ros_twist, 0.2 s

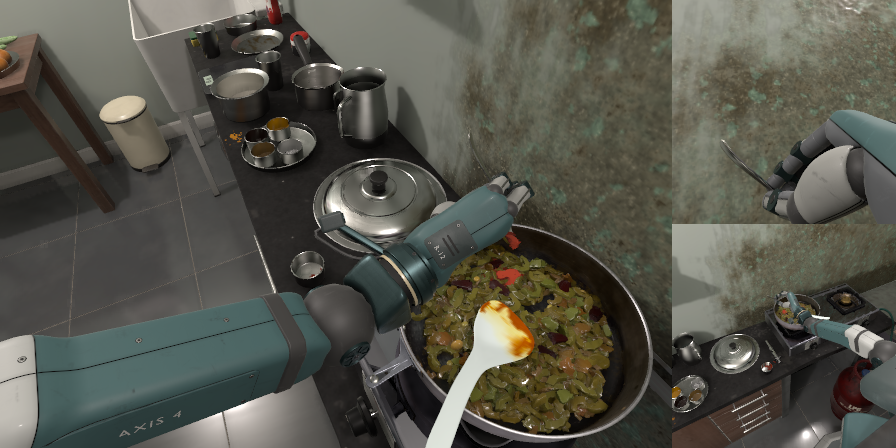R 494 643 267, 20 92 -33, 71 9 69, 0, tips 15 39 123, 20 53 125, 5 52 124. Camera 482 286 589, -32 58 -74, 92 38 -10

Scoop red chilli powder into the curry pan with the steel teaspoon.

twist: {linear: {x: 0.032, y: -0.017, z: 0.006}, angular: {x: 0.24, y: 0.60, z: 0.05}}
gripper: {position: 0.000}
thumb: {thumb_x: 0.000, thumb_y: 0.000, thumb_z: 0.000}
index: {index_x: 0.000, index_y: 0.000, index_z: 0.000}
middle: {middle_x: 0.000, middle_y: 0.000, middle_z: 0.000}
